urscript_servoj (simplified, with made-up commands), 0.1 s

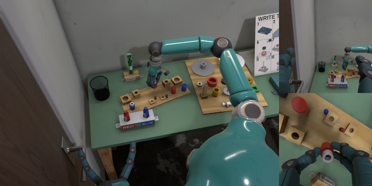R joints 128 69 -98 85 112 -83 -56, 571 -245 72, 0 4 -100, -8 100 4, 20, tips 0 -18 146, 12 19 147, -12 20 147. L joints -15 75 99 134 -55 41 -86, 317 295 428, 77 -63 11, -63 -78 -3, 126, tips 0 75 145, 12 -74 147, -12 -74 147. Torso joints 402. Base. Camera 11 456 1068, 45 -46 -77, -76 -65 -6
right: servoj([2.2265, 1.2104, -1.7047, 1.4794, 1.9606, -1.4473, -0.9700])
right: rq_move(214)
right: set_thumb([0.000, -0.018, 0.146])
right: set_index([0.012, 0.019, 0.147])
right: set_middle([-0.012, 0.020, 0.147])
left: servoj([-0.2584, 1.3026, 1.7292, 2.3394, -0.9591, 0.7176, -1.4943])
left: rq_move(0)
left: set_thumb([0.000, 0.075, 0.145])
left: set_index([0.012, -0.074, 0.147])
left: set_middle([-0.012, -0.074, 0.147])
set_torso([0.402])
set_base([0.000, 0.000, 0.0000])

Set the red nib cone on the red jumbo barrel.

right: servoj([2.2260, 1.2004, -1.6942, 1.4787, 1.9605, -1.4551, -1.0099])
right: rq_move(244)
right: set_thumb([0.000, -0.008, 0.143])
right: set_index([0.012, 0.012, 0.144])
right: set_middle([-0.012, 0.013, 0.145])
left: servoj([-0.2580, 1.3024, 1.7285, 2.3389, -0.9586, 0.7178, -1.4954])
set_base([0.000, 0.000, -0.0001])
